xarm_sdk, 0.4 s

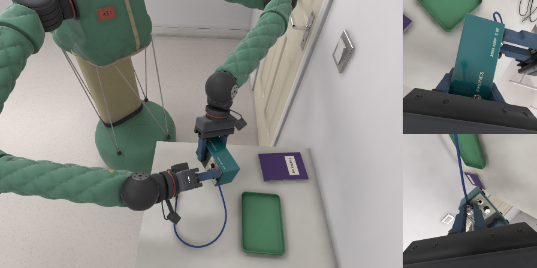R 882 -175 146, 26 90 -34, -54 -15 -83, 17. L 816 -121 111, 28 -40 -87, -26 -90 34, 60. Camera 1129 -456 808, -44 42 -79, 67 74 1
right.set_servo_cartesian([881.7, -175.5, 146.5, -112.3, 26.9, -26.5])
right.set_gripper_position(128)
left.set_servo_cartesian([815.6, -121.2, 110.5, 158.8, -20.8, -8.2])
left.set_gripper_position(463)

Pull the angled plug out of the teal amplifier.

right.set_servo_cartesian([877.7, -185.5, 150.2, -111.6, 26.2, -28.3])
right.set_gripper_position(0)
left.set_servo_cartesian([816.0, -120.3, 111.6, 158.7, -21.0, -7.8])
left.set_gripper_position(384)
